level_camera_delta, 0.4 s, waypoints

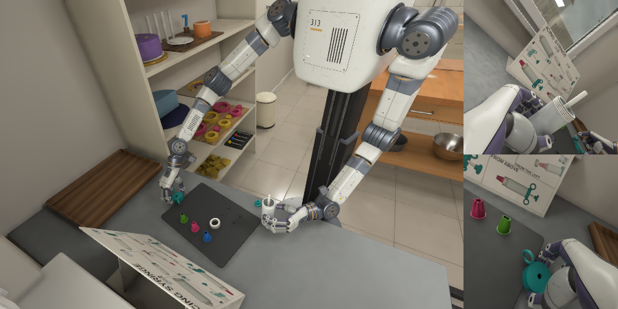R -291 770 663, 13 98 -12, -61 -1 -79, 47, tips 15 15 124, 24 77 125, 6 77 125, -10 40 65, -21 39 59. L 87 707 516, -93 0 37, 37 3 93, 36, tips 15 -20 124, 21 -71 125, 4 -71 125, -13 -72 121, -28 -69 109. Camera 787, -4 64 77, 100 6 0

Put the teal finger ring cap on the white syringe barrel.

R502472498500500499484t501523495i499488498m500488497r500500496l501500496 L500500500499500500485t498468490i499516496m500509497r500504499l500501500
